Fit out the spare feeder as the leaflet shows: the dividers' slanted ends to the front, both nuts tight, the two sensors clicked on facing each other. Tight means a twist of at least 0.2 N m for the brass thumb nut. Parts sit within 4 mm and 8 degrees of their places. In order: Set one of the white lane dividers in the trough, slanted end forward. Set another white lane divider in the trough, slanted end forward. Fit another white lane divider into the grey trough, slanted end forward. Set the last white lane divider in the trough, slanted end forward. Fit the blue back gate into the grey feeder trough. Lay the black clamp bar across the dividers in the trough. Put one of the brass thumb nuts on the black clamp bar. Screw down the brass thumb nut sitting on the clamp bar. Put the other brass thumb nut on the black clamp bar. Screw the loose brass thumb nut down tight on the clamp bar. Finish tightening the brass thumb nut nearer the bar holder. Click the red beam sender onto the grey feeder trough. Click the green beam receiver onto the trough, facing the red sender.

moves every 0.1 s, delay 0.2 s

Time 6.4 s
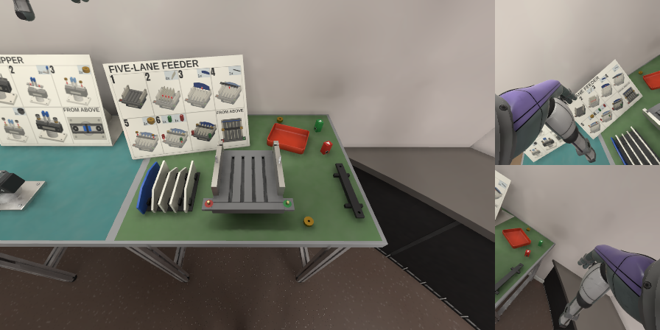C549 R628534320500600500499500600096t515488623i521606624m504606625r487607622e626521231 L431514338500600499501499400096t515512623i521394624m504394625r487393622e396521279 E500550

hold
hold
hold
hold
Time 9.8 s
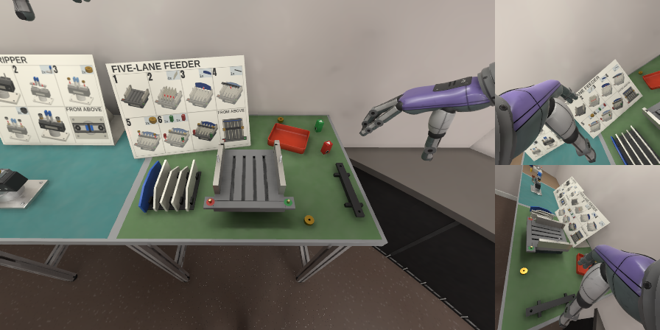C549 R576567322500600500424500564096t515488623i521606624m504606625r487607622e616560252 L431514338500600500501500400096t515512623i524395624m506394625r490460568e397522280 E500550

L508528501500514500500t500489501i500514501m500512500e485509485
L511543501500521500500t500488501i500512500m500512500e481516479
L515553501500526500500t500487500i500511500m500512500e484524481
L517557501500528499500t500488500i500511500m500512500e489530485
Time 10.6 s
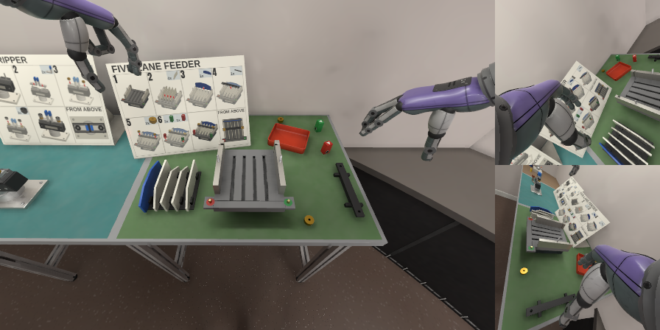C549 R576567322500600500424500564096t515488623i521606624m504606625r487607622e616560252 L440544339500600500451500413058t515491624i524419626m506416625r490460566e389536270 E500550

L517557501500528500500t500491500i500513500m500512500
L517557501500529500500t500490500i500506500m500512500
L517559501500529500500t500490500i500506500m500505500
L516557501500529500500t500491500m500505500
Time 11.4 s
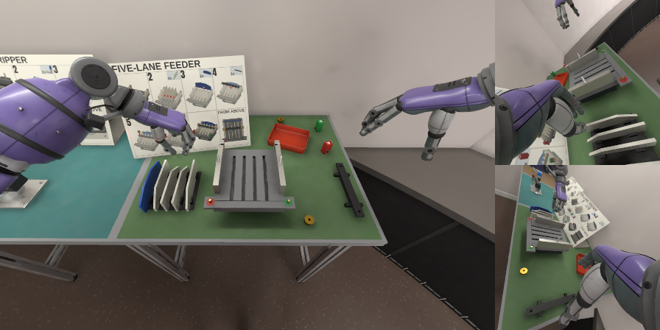C549 R576567322500600500424500564096t515488623i521606624m504606625r487607622e616560252 L455594340500600499402500482014t515468624i524440626m506439625r490460566e399559274 E500550

Lt499500500i500499500m501500500r501500500
Lt500496499i500501500m500502500r500500499
Lt500493498i499503499m500504499r500500497
L500501501t500502501i500498501m500499501r500500501
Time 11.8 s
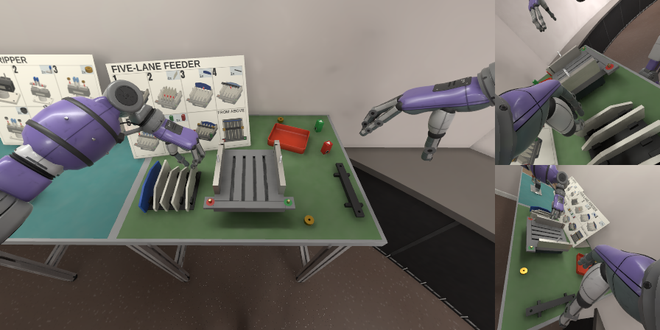C549 R576567322500600500424500564096t515488623i521606624m504606625r487607622e616560252 L458605340500600500400500500005t516463623i524443624m506442624r490460565e404562278 E500550

L500509501i500497501
L501518500
L500520500
L500514500
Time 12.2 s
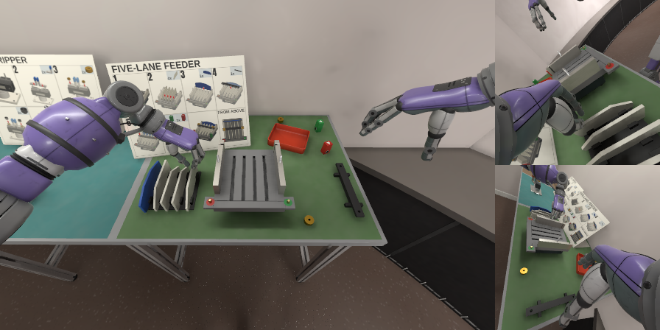C549 R576567322500600500424500564096t515488623i521606624m504606625r487607622e616560252 L458606340500600500400500500007t515463623i523441625m506441625r490460565e404562278 E500550

L500508500
hold
hold
Lt500498500i500503500m500503500
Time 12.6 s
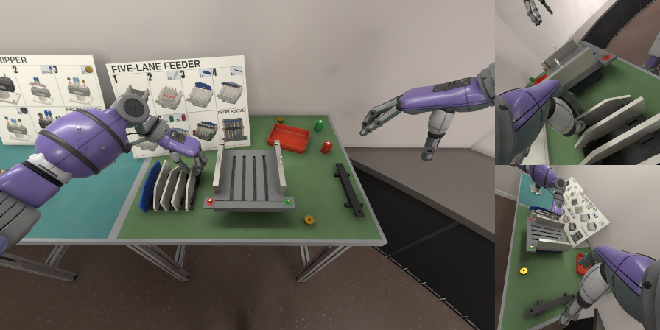C549 R576567322500600500424500564096t515488623i521606624m504606625r487607622e616560252 L458613340500600500400500500011t515466624i523440626m507440625r490460566e405565277 E500550

Lt500495500i500505500m500505500
Li500506500m500506500
Lt500495500i500506500m500506500
Lt500499499i500502499m500501499
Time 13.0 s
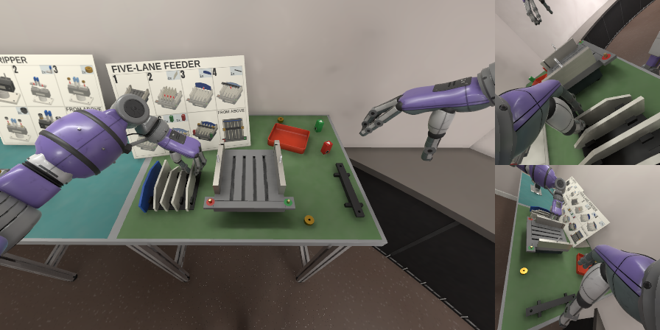C549 R576567322500600500424500564096t515488623i521606624m504606625r487607622e616560252 L458613340500600500400500500005t515464624i524443626m507443626r490460566e405565277 E500550

Lt501491497i499504498m499503498r500500499
Lt502483493i498507496m499506495r500500497
Lt502478491i498510496m499510495
Lr500500497
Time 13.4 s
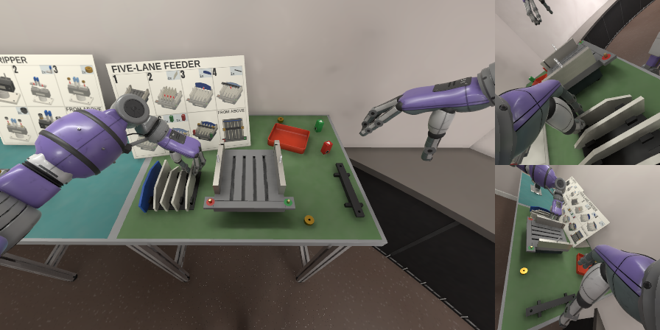C549 R576567322500600500424500564096t515488623i521606624m504606625r487607622e616560252 L458613340500600500400500500003t515463624i524446626m506445625r490460566e405565277 E500550

Lr500500497
hold
Li497510496r500500497
hold
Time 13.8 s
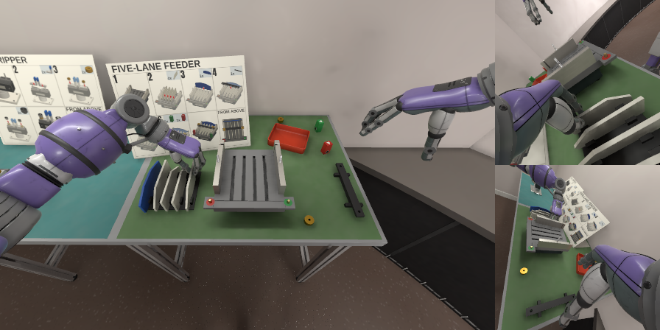C549 R576567322500600500424500564096t515488623i521606624m504606625r487607622e616560252 L458613340500600500400500500001t515461624i524446625m506446625r490460562e405565277 E500550

Lr500500497
hold
L500499500
L500491500r500499498
L500480500
L501470500
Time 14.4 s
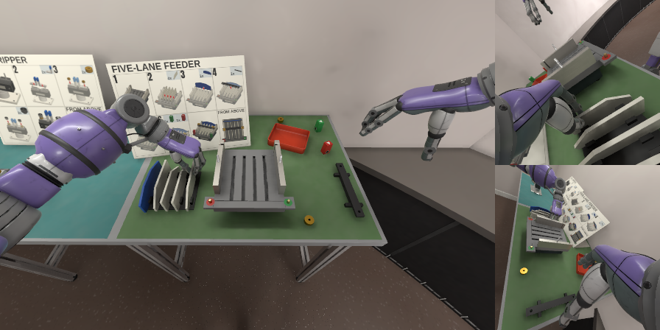C549 R576567322500600500424500564096t515488623i521606624m504606625r487607622e616560252 L458613340500600500400500500001t515461624i523446625m506445625r490460558e405565277 E500550

L501464500501500500500r499498499
L503456500
L506449499
L513446499501501500500
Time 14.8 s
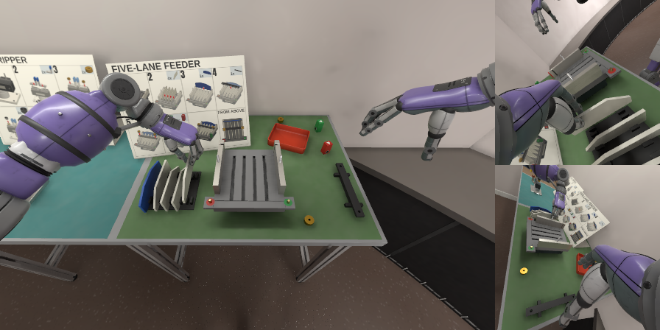C549 R576567322500600500424500564096t515488623i521606624m504606625r487607622e616560252 L458599340500600501400500500001t515461624i523446625m506446625r490458556e404561278 E500550

L519449499e506479515
L530456499e512481518
L540466498501500500500
L549482498
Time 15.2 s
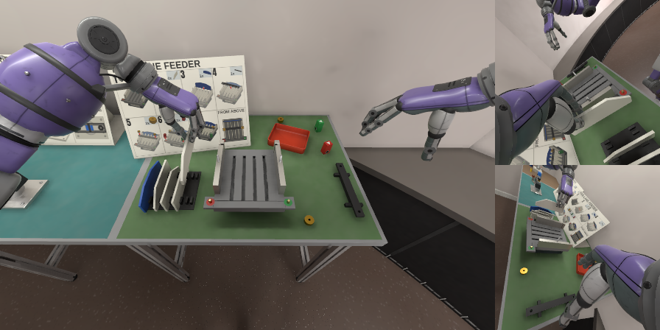C549 R576567322500600500424500564096t515488623i521606624m504606625r487607622e616560252 L465576340500600503400500501001t515461624i523446625m506446625r489457556e404553283 E500550

L554497498501501500500
L553512498
L551520498501500499500
L548526498502500499500
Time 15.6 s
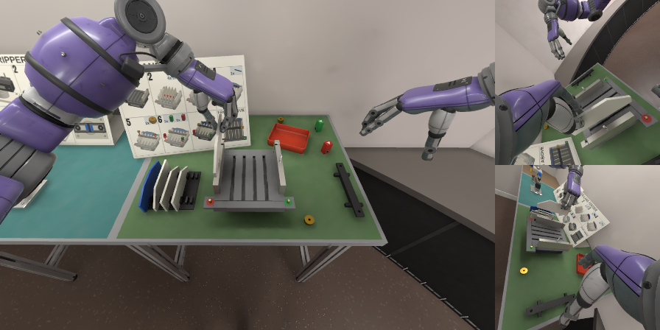C549 R576567322500600500424500564096t515488623i521606624m504606625r487607622e616560252 L487570339499600504400499502001t515461624i523446625m506446625r489457556e415549291 E500550

L546529498
L538528498e523510504
L527522499501501500500
L514513499
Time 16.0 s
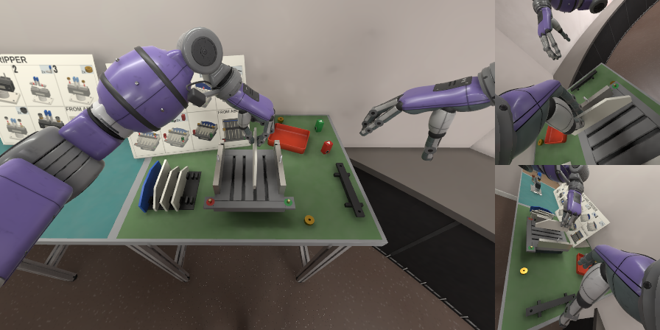C549 R576567322500600500424500564096t515488623i521606624m504606625r487607622e616560252 L505580339500600505400500502001t515461624i523446625m506446625r489457556e428555295 E500550

L505506499
hold
hold
L500506500498499498500
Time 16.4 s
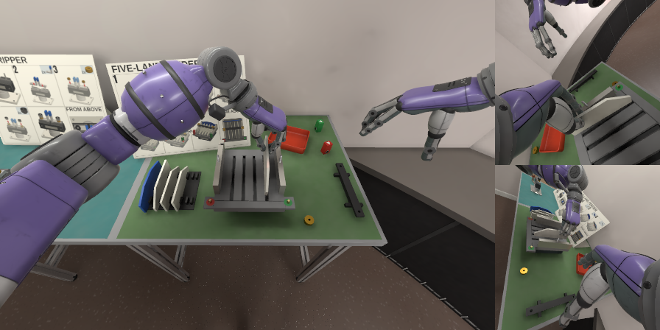C549 R576567322500600500424500564096t515488623i521606624m504606625r487607622e616560252 L513587338500600506400500503001t515461624i523446625m506446625r489457556e433557296 E500550

L500512500497498497500
L500512501
L500509500
L500508500
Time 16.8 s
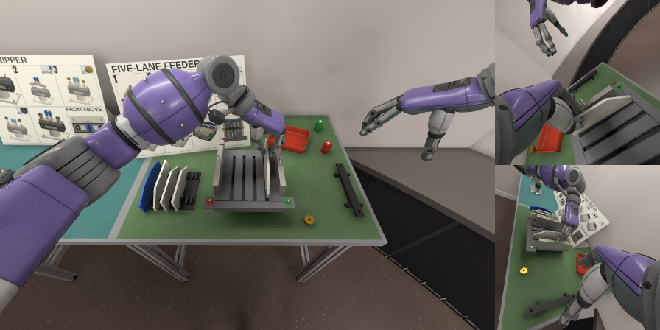C549 R576567322500600500424500564096t515488623i521606624m504606625r487607622e616560252 L513590338502600503400502501001t515461624i523446625m506446625r489457556e433559295 E500550

L500507500
L500505498
L500502496499500500500
L500502498498500500500
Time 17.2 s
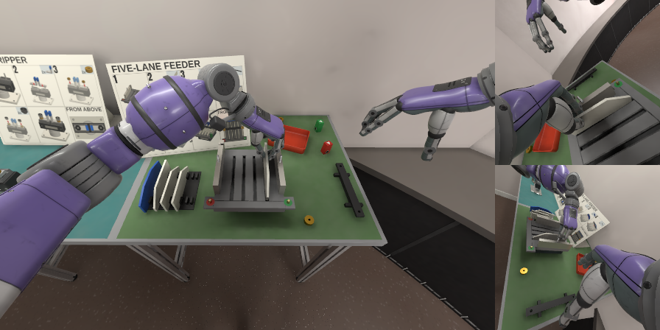C549 R576567322500600500424500564096t515488623i521606624m504606625r487607622e616560252 L513593338502600503400502501001t515461624i523446625m506446625r489457556e433561294 E500550

L500503500498500500500
L500504501497500500500
L500505501497500500500
L500505501497500500500
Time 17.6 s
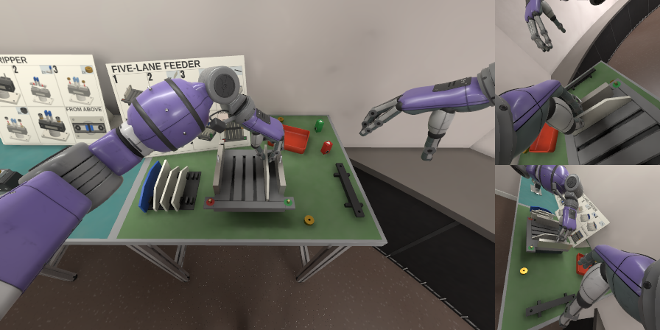C549 R576567322500600500424500564096t515488623i521606624m504606625r487607622e616560252 L513595337502600501400502501001t515461624i523446625m506446625r489457556e433562294 E500550

L500504501
L501503501499500500500
hold
hold
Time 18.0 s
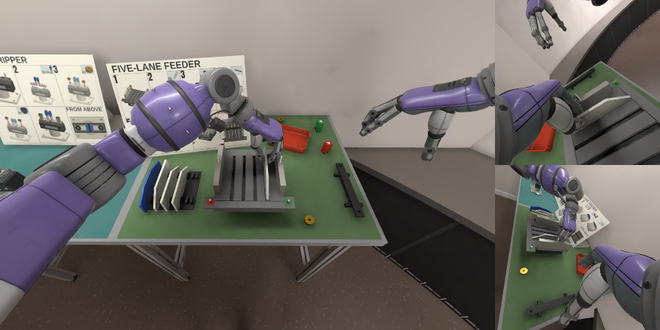C549 R576567322500600500424500564096t515488623i521606624m504606625r487607622e616560252 L513596338503600497400503501000t515461624i523446625m506446625r489457556e434562294 E500550

Lt501485495i499508497m499506497
Lt500495498i500503499m500502499
Lt500501500i500499500m500499500
L501501500i499498500m500498500
Lt500501500i500497500m500497500
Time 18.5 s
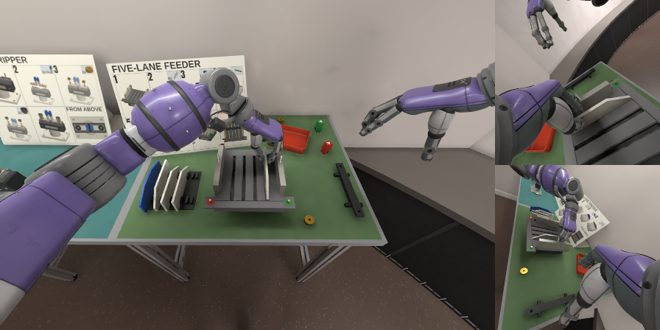C549 R576567322500600500424500564096t515488623i521606624m504606625r487607622e616560252 L513596338503600497400503501001t515462624i524446625m506446625r489457556e434562294 E500550

Lt500501499i500497500m500496500
Li500497500m500495501
Lm500494501
Lm500493502
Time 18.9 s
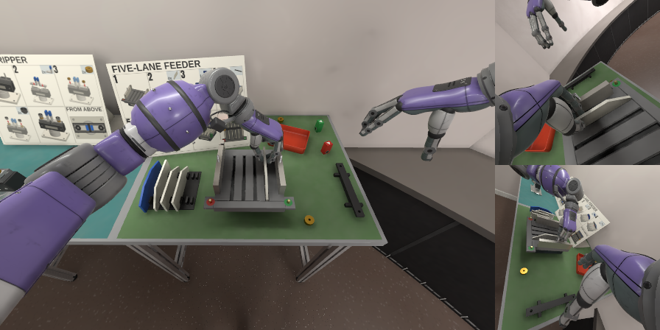C549 R576567322500600500424500564096t515488623i521606624m504606625r487607622e616560252 L513596338503600497400503500005t515465624i523444625m506447624r489457556e434562294 E500550

Lm501492502
L502499500m501492503
L502489500m501491503
L500478499500496501500m501491503
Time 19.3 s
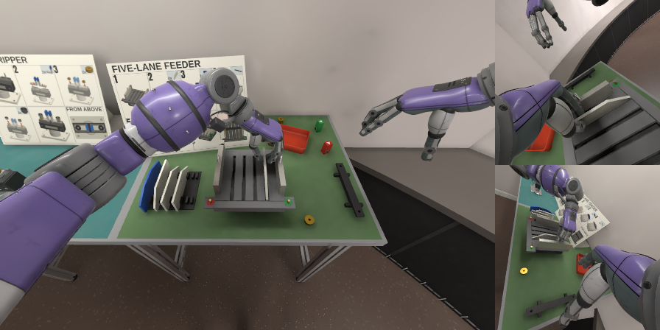C549 R576567322500600500424500564096t515488623i521606624m504606625r487607622e616560252 L513596338503600497400503500008t515466624i523441625m506446623r489457556e434562294 E500550

L490475499500483501500i500499500
L478477498500469500500t500500501m500501500r500502505
L469481497500461500500m499503499r501503506
L466486496500458500500r501502508
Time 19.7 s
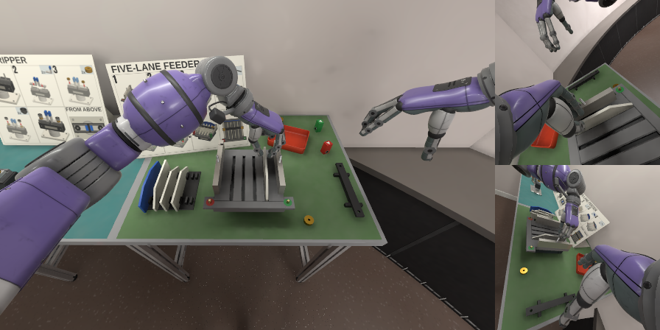C549 R576567322500600500424500564096t515488623i521606624m504606625r487607622e616560252 L511589338502600497401502489012t515466623i523441625m507437626r489457556e430560294 E500550

L466490496500458500500r500501506
L465492496500458500500r500500504
L463495496499457501500
L464497496499458501500i501500500r500500501
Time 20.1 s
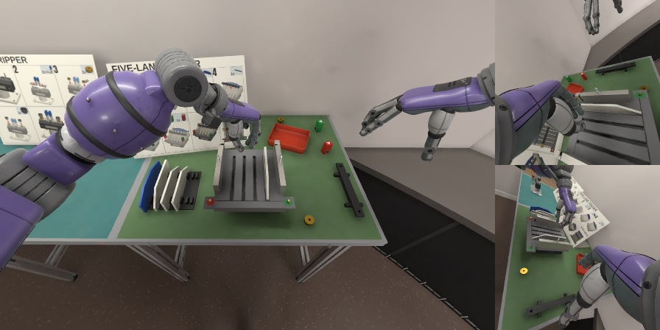C549 R576567322500600500424500564096t515488623i521606624m504606625r487607622e616560252 L497583336503600500425502434011t515466624i523441625m506440625r490460564e415559287 E500550

L464499497499457501500e493499495
L464501497499457501500e497499498
L464504496499457501500e501503500
L464508496499457501500e501500502
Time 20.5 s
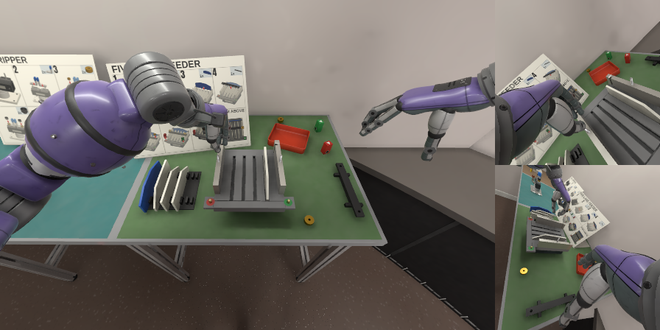C549 R576567322500600500424500564096t515488623i521606624m504606625r487607622e616560252 L481581335503600501479502402011t515466624i524441625m506440625r490460566e409560283 E500550

L465511496498457501500e499489505
L467514497498457501500e496474508
L469520497498457501500e495461512
L473524498498458501500e500460514
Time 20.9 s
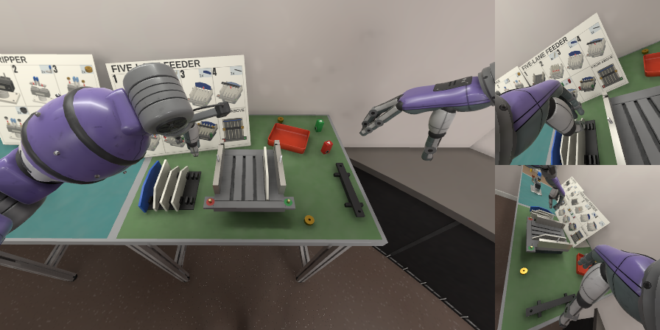C549 R576567322500600500423500564096t515488623i521606624m504606625r487607622e616560252 L465583333502600502542501409011t515466624i524441625m506440625r490460566e408558283 E500550

L477528499499457501500e508471514
L483530499499458501500e515485514
L489531499499460500500e518497513
L494527500500466500500e518505510
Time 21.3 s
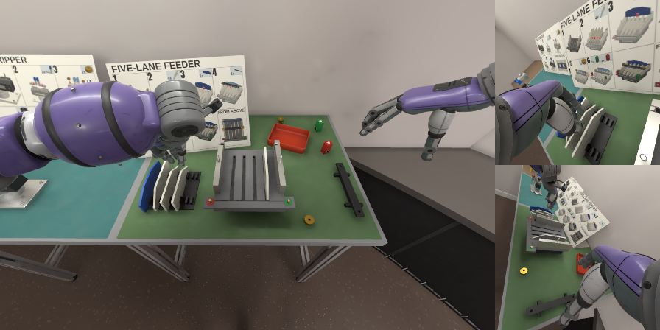C549 R576567322500600500424500564096t515488623i521606624m504606625r487607622e616560252 L454594332501600501588500453011t515466624i524441625m506440625r490460566e408544288 E500550

L498516500500480500500e511505505
hold
hold
hold
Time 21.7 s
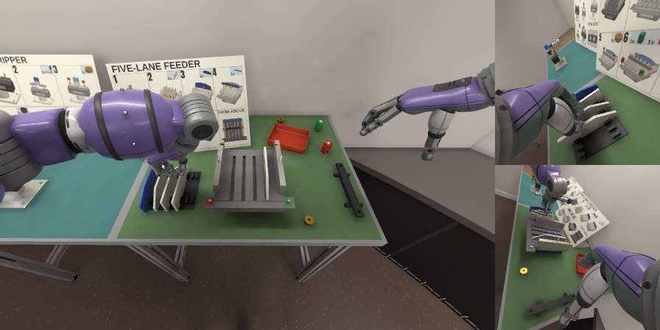C549 R576567322500600500424500564096t515488623i521606624m504606625r487607622e616560252 L450605332500600500600500499011t515466624i524441625m506440625r490460566e414544292 E500550

L501509500e502499502
L501518499e504499503
L501518499e504501502
L500512500
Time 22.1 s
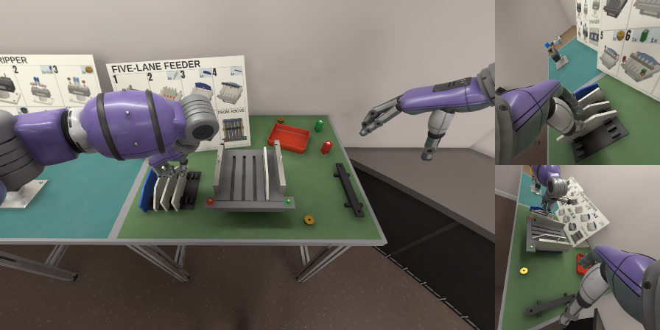C549 R576567322500600500424500564096t515488623i521606624m504606625r487607622e616560252 L450606331500600500600500500011t515466624i524441625m506440625r490460566e415544293 E500550

L500507500
hold
Lt500495500i500505500m500502501
Lm500502501
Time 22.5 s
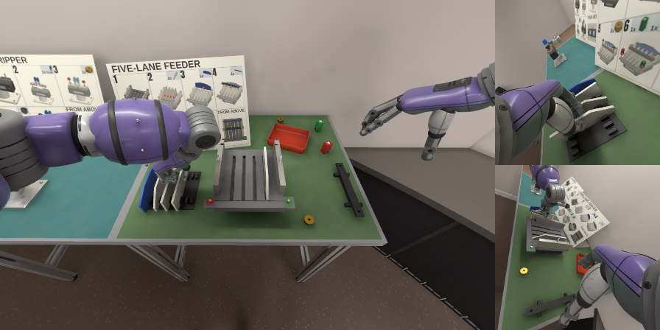C549 R576567322500600500424500564096t515488623i521606624m504606625r487607622e616560252 L451611332500600501600500500010t515466624i524441625m506441624r490460566e416544293 E500550

Lt500495500i500505500m500502501
Lt500499500i499505500m500498501
Lt501492497i499503498m500501499
Lt502484494i498506497m500504498r500500497
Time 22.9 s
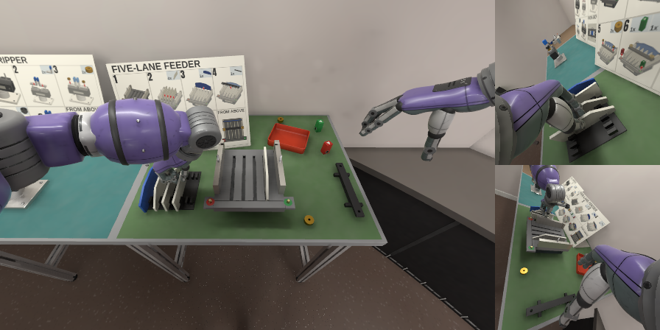C549 R576567322500600500424500564096t515488623i521606624m504606625r487607622e616560252 L451611332499600501600501500004t515463625i524444626m506444624r490460566e416544293 E500550

L499503499t503477490i498509495m500507496
Lt502479491m500507497r500500497
Lt502480492r500500497
Li497510496
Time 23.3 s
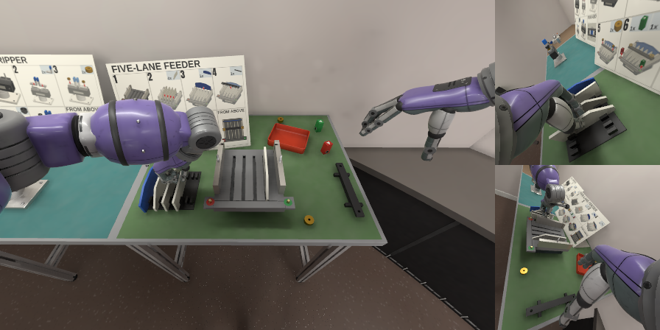C549 R576567322500600500424500564096t515488623i521606624m504606625r487607622e616560252 L451611331500600501600500500001t515461624i524445625m506445624r490460564e416545293 E500550

Lr500500497
hold
Lr500499497
hold
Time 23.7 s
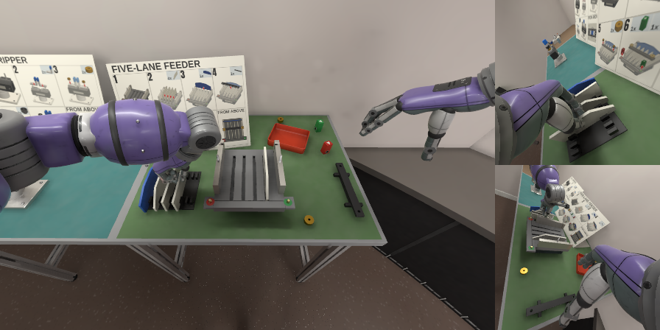C549 R576567322500600500424500564096t515488623i521606624m504606625r487607622e616560252 L450611331499600501600501500001t515461624i524445625m506445624r490460561e416545293 E500550

hold
L500493500r500499498e499491501
L500481500e498479503
L500469501e497469503
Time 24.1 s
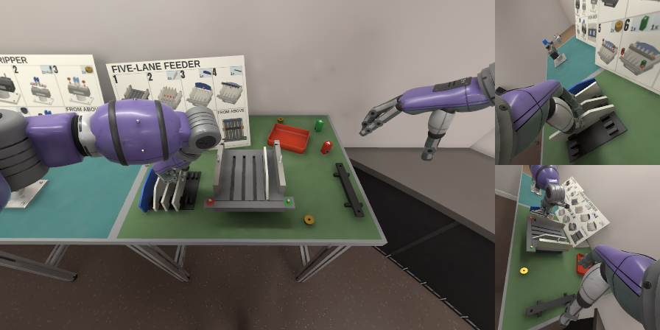C549 R576567322500600500424500564096t515488623i521606624m504606625r487607622e616560252 L450611331499600501600501500001t515461624i523445625m506445624r490459558e416545293 E500550

L501461500500501500500m499508496r500499499e499463503
L502454500499506500500e498454500
L503451500499513500500e500447497
L505453500499525500500e496443490
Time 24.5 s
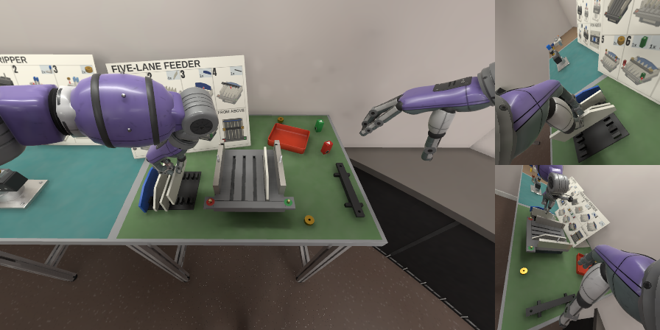C549 R576567322500600500424500564096t515488623i521606624m504606625r487607622e616560252 L451599331500600501600500499001t515460624i523445625m506444624r490458556e415532294 E500550

L507458499499535500500e491453484
L508461499499540501500e483467480
L511463500499540501500e480477479
L515465499499540500500e482484480
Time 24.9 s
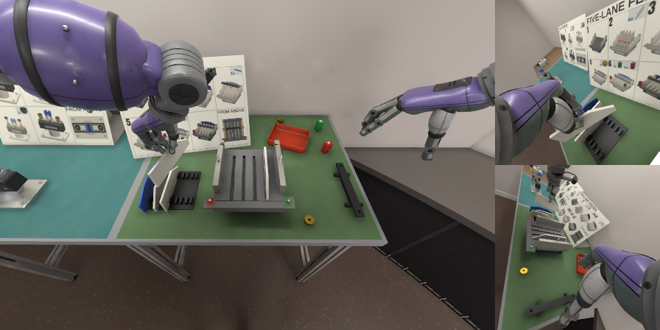C549 R576567322500600500423500564096t515488623i521606624m504606625r487607622e616560252 L453579331500600500593500464001t515460624i523445625m506445624r490457556e412510290 E500550

L520466499499541500500e482492482
L526471499499542501500
L530479498500541501500
L535489498500540500500
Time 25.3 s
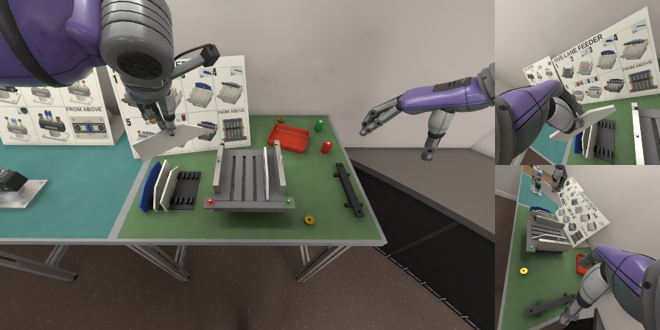C549 R576567322500600500424500564096t515488623i521606624m504606625r487607622e616560252 L459563331499600499555500416001t515460624i523445625m506445624r490457556e405502282 E500550

L538499498500541500500e499504501
L537509498500540500500e502508505
L535515498499540500500e501513507
L535520499500542500500e502516509
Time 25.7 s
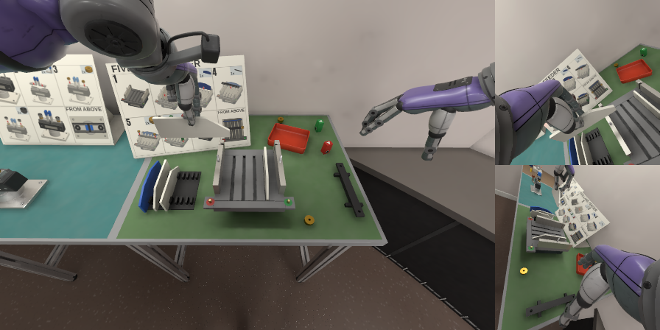C549 R576567322500600500424500564096t515488623i521606624m504606625r487607622e616560252 L474558330497600501495500400001t515460624i523445625m506445624r490457556e403502280 E500550

L532524499500540500500e505517511
L530527498500540500500e508519513
L528529498500540499500e512522515
L527530499500540499500
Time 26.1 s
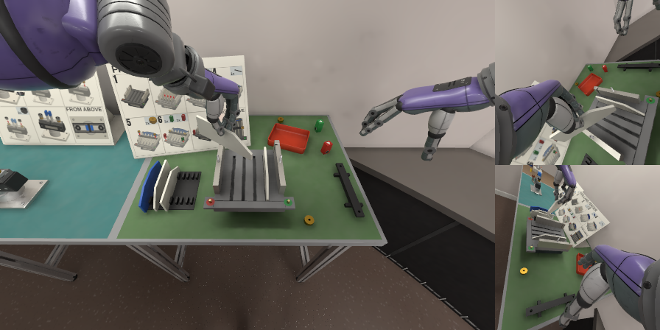C549 R576567322500600500424500564096t515488623i521606624m504606625r487607622e616560252 L489565329496600503438500421001t515460624i523445625m506445624r490457556e405508284 E500550

L525532499500541500500
L521532499500538500500
L515527499500532499500
L509516499500519499500
